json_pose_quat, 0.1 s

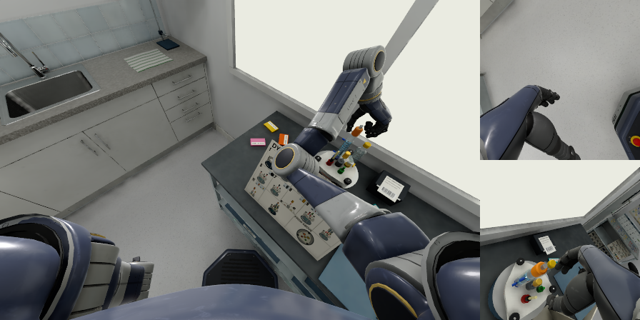R 525 -394 1162, -2 3 -100, -25 -97 -2, 47, tips 15 16 124, 24 77 126, 6 78 125, -10 40 66, -22 39 60. L 29 467 594, -38 -44 -81, -38 -73 57, 96, tips 15 12 123, 21 -106 124, 4 -106 125, -13 -107 122, -28 -104 102. Base. Camera 105 3 1570, 57 2 -82, 4 -100 0
{"right": {"position": [0.525, -0.394, 1.162], "rotation": [0.012, -0.992, 0.128, 0.010], "gripper": 0.047, "thumb": [0.015, 0.016, 0.124], "index": [0.024, 0.077, 0.126], "middle": [0.006, 0.078, 0.125], "ring": [-0.010, 0.040, 0.066], "little": [-0.022, 0.039, 0.060]}, "left": {"position": [0.029, 0.467, 0.594], "rotation": [0.276, 0.919, -0.247, -0.134], "gripper": 0.096, "thumb": [0.015, 0.012, 0.123], "index": [0.021, -0.106, 0.124], "middle": [0.004, -0.106, 0.125], "ring": [-0.013, -0.107, 0.122], "little": [-0.028, -0.104, 0.102]}, "base": [0.000, 0.000, 0.000]}

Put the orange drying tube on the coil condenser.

{"right": {"position": [0.485, -0.364, 1.168], "rotation": [0.011, -0.992, 0.129, 0.013], "gripper": 0.046, "thumb": [0.015, 0.015, 0.124], "index": [0.024, 0.077, 0.125], "middle": [0.006, 0.077, 0.125], "little": [-0.021, 0.039, 0.060]}}
